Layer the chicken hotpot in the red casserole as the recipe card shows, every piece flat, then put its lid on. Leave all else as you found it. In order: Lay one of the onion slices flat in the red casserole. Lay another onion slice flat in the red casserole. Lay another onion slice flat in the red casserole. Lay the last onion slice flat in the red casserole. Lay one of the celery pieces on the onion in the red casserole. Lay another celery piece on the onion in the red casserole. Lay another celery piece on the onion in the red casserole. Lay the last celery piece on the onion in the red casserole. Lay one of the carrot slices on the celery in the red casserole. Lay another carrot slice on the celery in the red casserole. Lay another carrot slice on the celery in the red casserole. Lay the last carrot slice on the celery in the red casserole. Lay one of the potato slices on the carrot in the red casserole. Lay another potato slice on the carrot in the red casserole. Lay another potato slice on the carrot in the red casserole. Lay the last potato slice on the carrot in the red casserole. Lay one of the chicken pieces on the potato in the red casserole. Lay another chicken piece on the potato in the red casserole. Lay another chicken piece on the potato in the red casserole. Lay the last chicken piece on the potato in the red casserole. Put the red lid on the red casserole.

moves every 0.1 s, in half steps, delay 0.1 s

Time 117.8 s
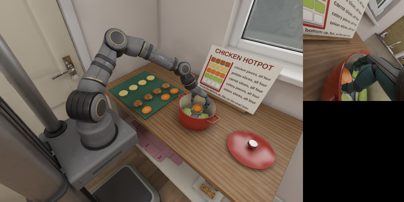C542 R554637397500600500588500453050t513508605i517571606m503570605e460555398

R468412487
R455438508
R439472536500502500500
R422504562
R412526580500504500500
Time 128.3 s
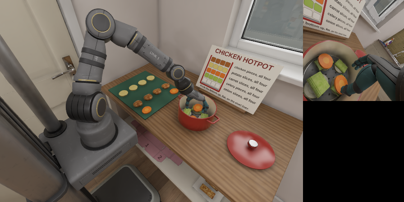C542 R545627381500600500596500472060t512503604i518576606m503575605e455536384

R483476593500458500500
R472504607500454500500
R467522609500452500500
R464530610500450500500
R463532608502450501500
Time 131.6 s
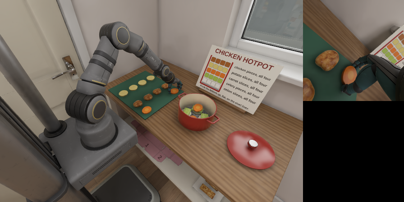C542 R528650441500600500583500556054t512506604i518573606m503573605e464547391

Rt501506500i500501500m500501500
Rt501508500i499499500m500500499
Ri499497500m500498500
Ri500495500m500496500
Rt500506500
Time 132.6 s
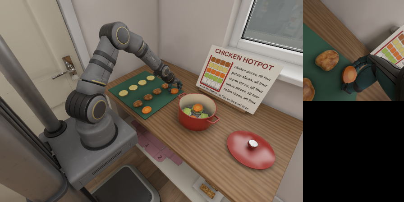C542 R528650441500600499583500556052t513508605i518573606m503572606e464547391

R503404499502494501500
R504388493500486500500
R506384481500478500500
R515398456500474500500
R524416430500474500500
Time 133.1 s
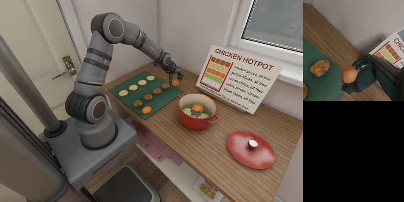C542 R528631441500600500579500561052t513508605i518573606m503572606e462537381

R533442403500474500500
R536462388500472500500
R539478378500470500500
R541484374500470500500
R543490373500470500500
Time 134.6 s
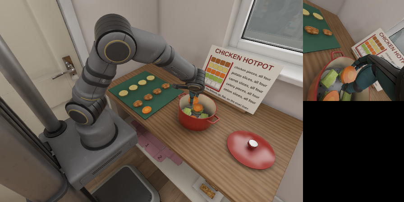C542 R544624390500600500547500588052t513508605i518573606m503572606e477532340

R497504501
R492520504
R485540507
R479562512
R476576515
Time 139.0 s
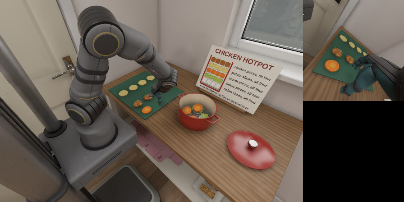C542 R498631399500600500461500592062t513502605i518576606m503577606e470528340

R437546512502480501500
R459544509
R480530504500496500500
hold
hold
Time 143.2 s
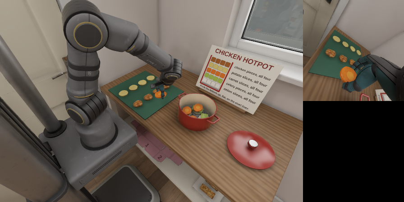C542 R507618396500600500476500597041t513511605i518565606m503565605e461524342

R620494471500546500500
R620492471500546500500
R620494471501546498500
R618496470501544498500
R617502472499542497500
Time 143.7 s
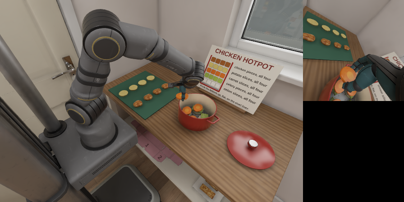C542 R533617390499600500510500600041t513511605i518565606m503565605e471529338

R610514474498536499500
R599528477498528499500
R571538484501516498500
R542542489
R518530496
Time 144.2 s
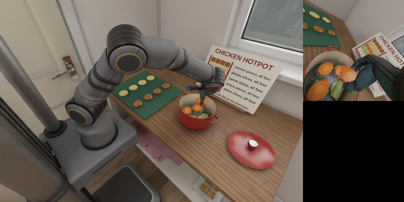C542 R553622385499600500531500595041t513511605i518565606m503565605e483537337

hold
hold
hold
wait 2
R508520496
R515542493
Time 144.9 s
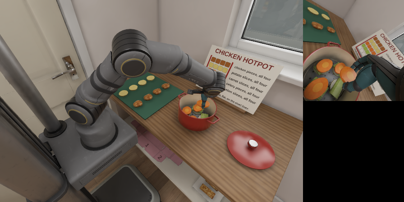C542 R555625385500600500531500595041t513511605i518565606m503565605e485539336

R523566489
R525576488
R521576488
R516570491
R508554494
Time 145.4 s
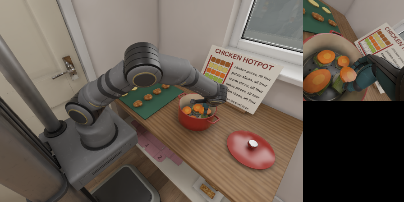C542 R559637383500600500531500595041t513511605i518565606m503565605e492547335

R503538499
R500520500
R500508500
hold
hold
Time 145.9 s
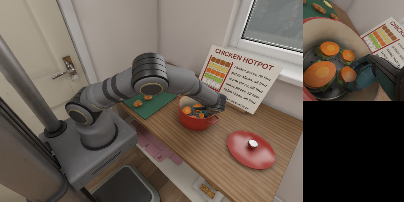C542 R560645382500600500531500595041t513511605i518565606m503565605e496552334

hold
Rt501504500i499498500m501498500
Rt501500500i500499500m500499500
Rt500499500i500501500m500501500
Rt500498500i500502500m500502500
Rt499498500i500503500m500503500
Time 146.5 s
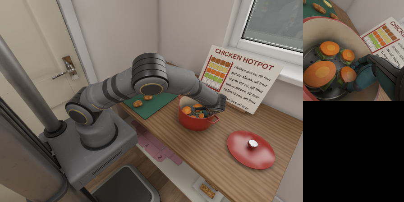C542 R560645382500600500531500595044t513509605i518566606m503566606e496552334

Rt499497500i500503500m500503500
Rt500494500i500508500m500508500
Rt500496500
hold
hold
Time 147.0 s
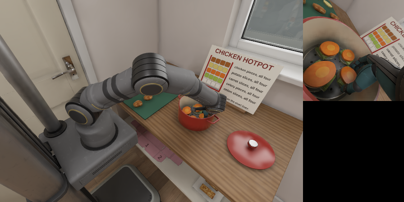C542 R560645382500600500531500595057t513504605i518574606m503574606e496552334

R500490500
R499474502
R494446504
R484416509
R473396516
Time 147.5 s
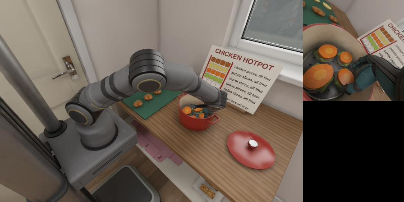C542 R559640382500600500531500595058t513504605i518575606m503575606e494550334

R465390522500496500500
R454404537499492502500
R443428557499488502500
R433460579499484502500
R427488596500480500500
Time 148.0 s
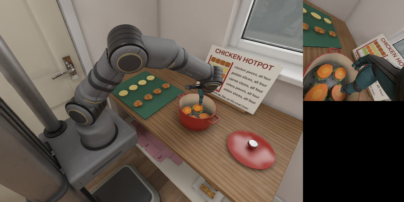C542 R550620390500600500527500596058t513504605i518575606m503575606e483537337

R426506606500476500500
R427516610500476500500
R427518610500476500500
R425520610502476501500
R421520608502476501500
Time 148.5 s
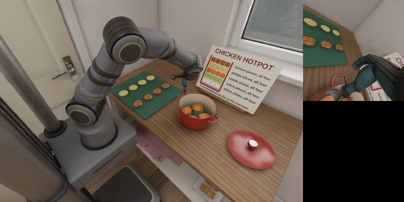C542 R534621412500600500510500599058t513504605i518575606m503575606e481534345

R416520604502476501500
R411520601500476500500
R406520595500476500500
R403520592500476500500
R399520586500476500500
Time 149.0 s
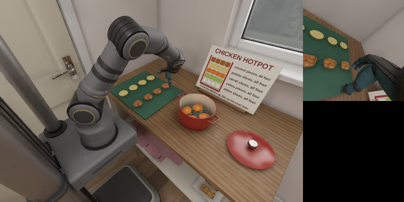C542 R516626434500600500492500600058t513504605i518575606m503575606e482536354

R396520583500476500500
R394520580500476500500
R394520580502476501500
R396522583502478501500
R403526581502480501500
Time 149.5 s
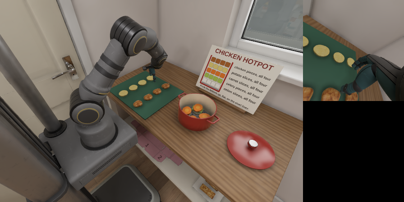C542 R493630452500600500474500597058t513504605i518575606m503575606e481539365

R412534580500486500500
R433540568500490500500
R454544548
R476536526
R490520509
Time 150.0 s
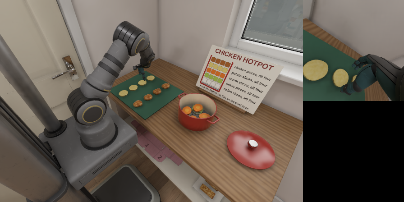C542 R477639467500600499466501594058t513504605i518575606m503575606e478546379

hold
hold
hold
hold
R503514499t500498500i500502500m500502500
R504530499
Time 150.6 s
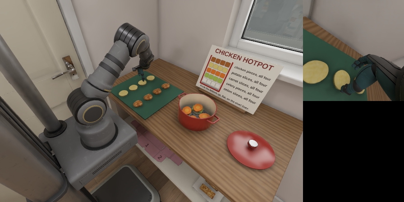C542 R476640467500600500466500594058t513504605i518575606m503575606e479548381

R504544499
R503544499
R501538498
R501528498
hold
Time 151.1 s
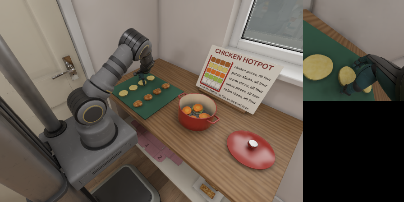C542 R477649467500600500466500594062t513502605i518577606m503577606e481552383

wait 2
Ri500499500m500497500
Rt500506500i500493500m500492500
Rt500510500i500490500m500488500
Ri500490500m500493500
Rt500501500i500501500m500500499
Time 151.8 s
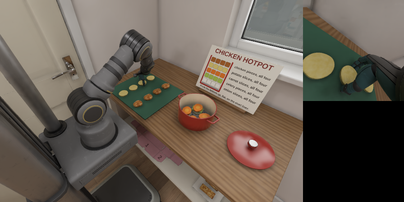C542 R477650467500600500466500594053t513506605i518571606m503571606e482554383

Rt500501500i500500499m500500499
Rt500505500i500498500m500498500
R502500501t500505500m500497500
Rt500505500i500496500m500496500
Rt500505500
hold
R501500498t500506500
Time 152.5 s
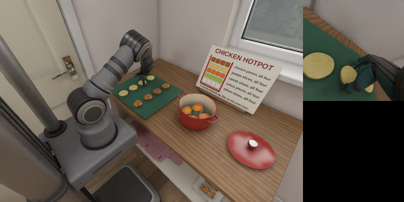C542 R477650467500600500466500594050t513507605i518569605m503569605e482554383

R501498498
R501482498
R503462499
R510434491500502500500
R520416479500506500500
R539414454500514500500
R557424433500520500500
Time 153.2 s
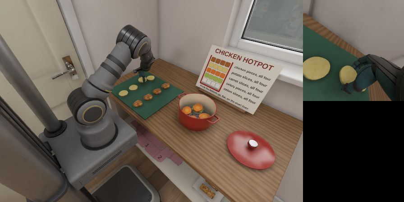C542 R478641466500600500467500594050t513507605i518569605m503569605e480548380

R573444415499528502500
R583460406499532502500
R587472401499534502500
R587476399500534500500e485464432
R587476401500534500500
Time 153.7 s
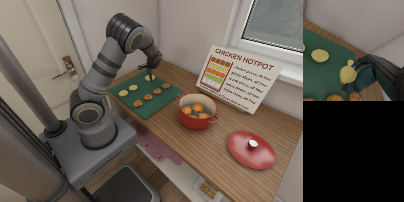C542 R493629449500600500486500599050t513507605i518569605m503569605e478536364

R587476401498534499500
R587478401498534499500
R587478399498534499500
R589478399500534500500
R589476399500534500500
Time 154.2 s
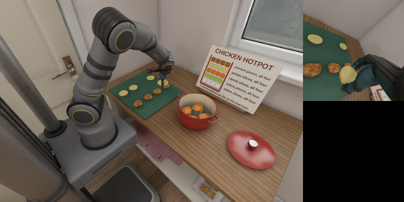C542 R511624428500600500512500599050t513507605i518569605m503569605e474530351

R587476401500534500500
R587476401498532499500
R587480401500532500500
R586484403500530500500
R580500409500524500500
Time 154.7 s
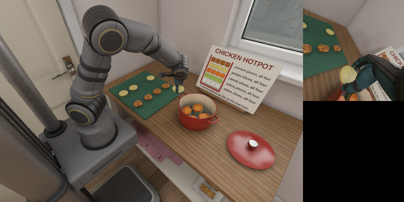C542 R530619406500600500536500593050t513507605i518569605m503569605e471528344

R571514421498518499500
R551532443
R531538466
R513530486
R504516495500500500500
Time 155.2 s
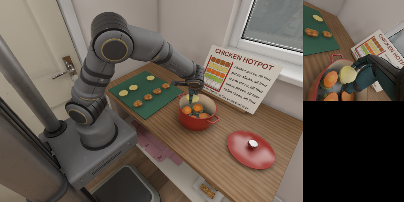C542 R544623391500600500547500588050t513507605i518569605m503569605e476531339

hold
hold
hold
R492516506
R484536509
R477558513
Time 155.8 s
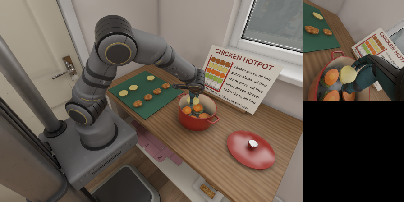C542 R544625390500600500547500588050t513507605i518569605m503569605e477532338

R476568515
R478568514
R484560509
R492546506
R497534501
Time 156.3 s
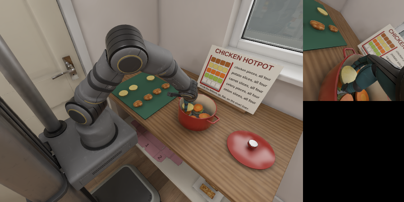C542 R539638393500600500547500588050t513507605i518569605m503569605e483537336

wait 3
R500500500
hold
Rt500505500
Rt500502500i500499500m500499500
Rt500499500i500501500m500501500
Rt500498500i500502500m500502500
Rt500498500i500502500m500502500
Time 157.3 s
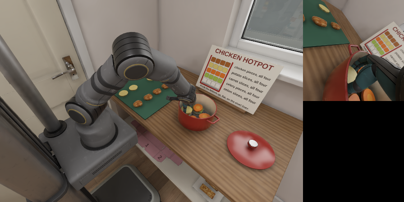C542 R539643393500600500547500588051t513506605i518570605m503569605e486540334

Rt500497500i500503500m500503500
Rm500503500
Ri500505500m500505500
R502496501t500500499
R502482501
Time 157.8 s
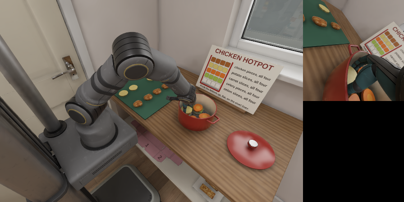C542 R539643393500600500547500588059t513503605i518575606m503574605e486540334

R504460499i500501500
R513430494t500499500
R521406488
R523398489500502500500
R514406496500504500500
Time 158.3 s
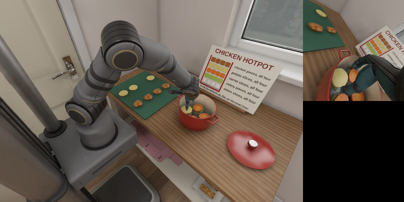C542 R541631392500600500547500588061t513502604i518576606m503576605e480535337

R490430516500508500500
R463456534500510500500
R437484555499514502500
R424502569499516502500
R424514586500518500500
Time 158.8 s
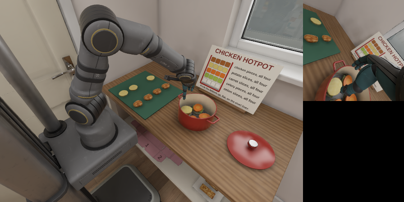C542 R535619398500600500553500585061t513502604i518576606m503576605e469527342

R432518601500518500500
R442518609500518500500
R449518612500518500500
R449516607500520500500
R443516605500518500500e460510588
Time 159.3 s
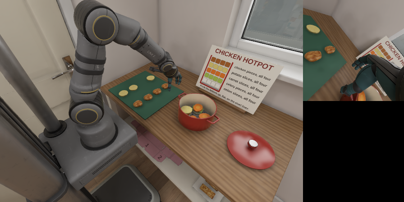C542 R522623419500600499565501576061t513502604i518576606m503576605e464526354

R433516598502518501500e446512585
R422516587503518499500e431514578
R407518574501520498500e412514573
R393518561501520498500e395516561
R382518549500520500500e379520550
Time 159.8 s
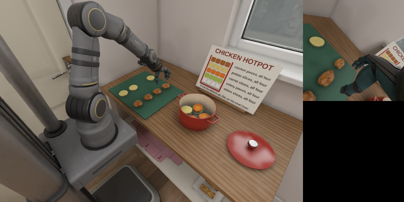C542 R506627438500600499574501567061t513502604i518576606m503576605e452528372

R373516537500520500500e370524534
R370516529502520501500e369528519
R371516526501520498500e379532507
R378520528501518498500e393536504
R392528539500514500500e416542511
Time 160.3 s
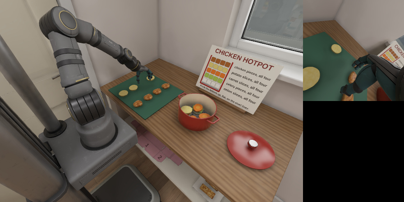C542 R479631445500600500584500555061t513502604i518576606m503576605e426533379

R408536547500510500500
R433544543
R458544530
R480532514
R494516506
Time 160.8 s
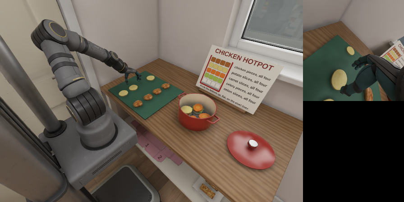C542 R463639453501600499587500550061t513502604i518576606m503576605e412543384

hold
hold
hold
R503514499t500498500i500502500m500503500
R503530499
R503542499
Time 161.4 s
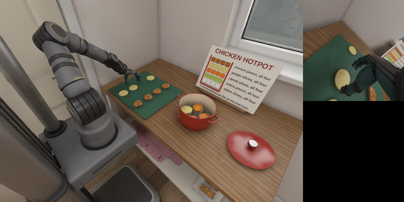C542 R462641454500600500587500550063t513502604i518577606m503577605e411545385

R502544501
R503538499
R503528499
R503516499
hold
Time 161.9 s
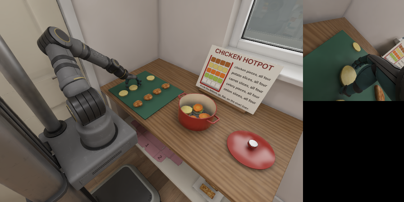C542 R462650454500600500587500550065t513501604i518578606m503579605e410550389

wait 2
R501500498t500503500i500498500m500497500
Rt500509500i500492500m500492500
Rt500512500i500489500m500488500
Rt500511500i500489500m500488500
Rt500503500i499500500m500502500
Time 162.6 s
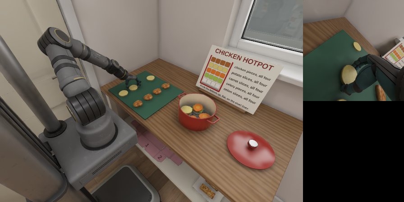C542 R462650454500600500587500550054t513506604i518573606m503573605e410551389

Rt501507500i499499500m500503500
hold
Rt501508500i500495500m501498500
Rt500506500i500494500
hold
